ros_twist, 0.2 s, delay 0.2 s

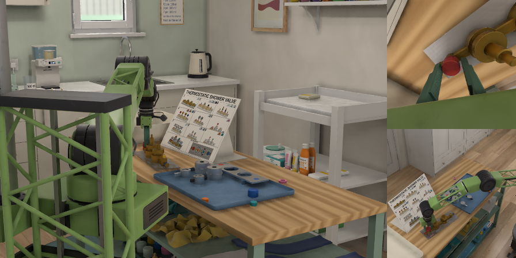R 1120 375 42, 0 0 -100, -92 -40 0, 42. Base. Camera -1147 -697 628, 92 34 -20, 35 -94 0

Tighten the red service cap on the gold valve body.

twist: {linear: {x: 0.001, y: 0.001, z: 0.004}, angular: {x: 0.00, y: 0.00, z: 1.51}}
gripper: {position: 0.042}
cmd_vel: {linear: {x: 0.000, y: 0.000}, angular: {z: 0.00}}
